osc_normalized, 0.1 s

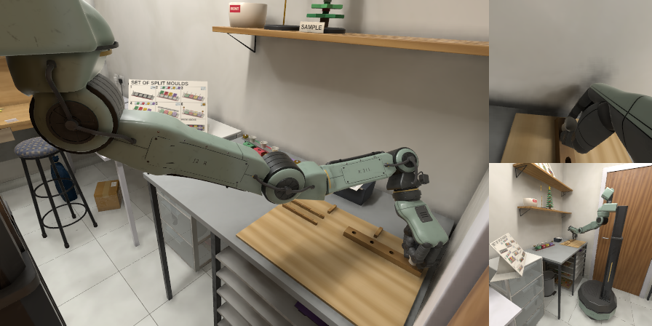R 638 -488 47, -2 -3 -100, -51 -86 4, 8, tips 19 35 148, 21 72 150, 8 52 87, -13 48 77. Base. Camera -47 -487 594, 65 59 -48, 69 -72 3

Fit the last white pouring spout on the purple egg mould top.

[-0.001, -0.002, 0.027, 0.000, 0.000, 0.000, 1.00, 0.000, 0.000, 0.000, 0.000, 0.000, 0.000, -0.001, 0.001, -0.016, 0.000, 0.000, -0.010, 0.000, 0.000, 0.000]
